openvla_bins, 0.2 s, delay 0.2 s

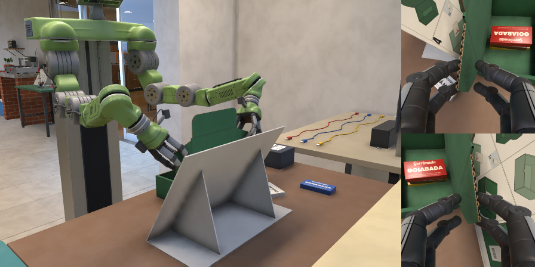R -65 82 1007, 63 65 42, 57 -2 -82, 18, tips 18 -16 147, 18 17 147, -18 17 147, -18 -18 147. L 157 25 1235, -21 87 -45, -83 9 56, 16, tips 18 16 146, 18 -16 147, -18 -16 146, -18 17 146. Base. Camera 484, -1 -97 -23

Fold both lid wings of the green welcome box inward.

128 128 128 128 128 128 29 128 125 129 128 131 130 128 131 130 128 125 130 128 129 128 129 128 128 0 128 121 125 128 138 124 128 138 124 128 118 124 128 128 128
